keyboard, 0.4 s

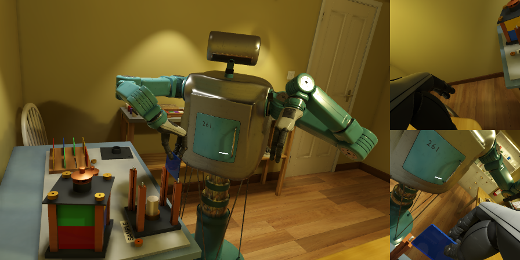R -30 358 854, 7 100 3, 91 -8 41, 0, tips 15 39 124, 23 51 126, 7 52 125. L 288 284 800, 0 100 0, 42 0 91, 96, tips 15 12 123, 21 -106 124, 4 -106 125. Base. Camera 1384, 3 29 96, 99 -11 0

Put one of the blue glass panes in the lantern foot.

R> f7
